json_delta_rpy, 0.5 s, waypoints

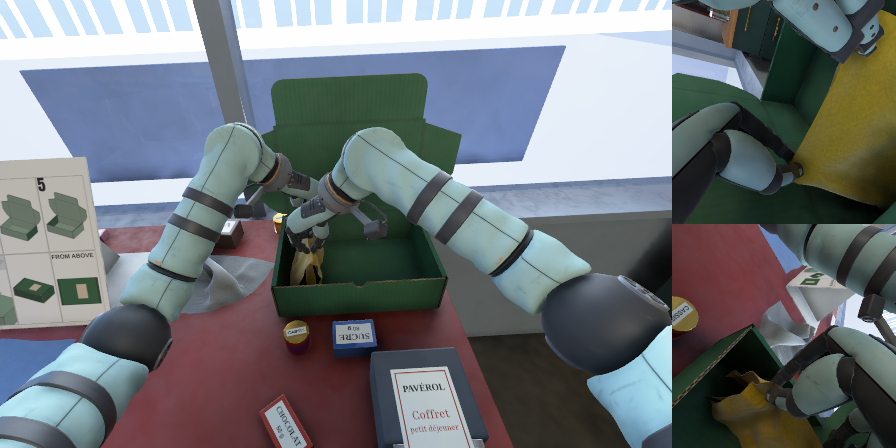R 585 122 925, 21 4 -98, -17 99 0, 0, tips 12 33 103, 14 45 104, 5 38 53. L 691 138 925, 41 6 -91, -17 99 -1, 0, tips 13 -33 103, 14 -46 105, 5 -38 53. Base. Head 8 24. Camera 219 14 1275, 77 13 -62, 13 -99 -3

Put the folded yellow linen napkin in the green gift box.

{"right": {"position": {"x": 19.4, "y": -116.5, "z": -25.1}, "rotation": {"roll": -0.4, "pitch": 0.0, "yaw": 0.0}, "thumb": {"thumb_x": 1.5, "thumb_y": 5.2, "thumb_z": -1.6}, "index": {"index_x": 0.6, "index_y": -4.9, "index_z": -2.1}, "middle": {"middle_x": 0.0, "middle_y": -0.5, "middle_z": 0.4}}, "left": {"position": {"x": 19.7, "y": -117.0, "z": -25.1}, "rotation": {"roll": -0.3, "pitch": -0.4, "yaw": 0.1}, "thumb": {"thumb_x": 0.2, "thumb_y": -4.7, "thumb_z": -1.9}, "index": {"index_x": 0.9, "index_y": 5.1, "index_z": -1.9}, "middle": {"middle_x": 0.0, "middle_y": 0.0, "middle_z": -0.2}}, "base": {"forward": 0.0, "left": 0.1, "turn_left": 0.0}, "head": {"pan": 0.0, "tilt": 0.1}}
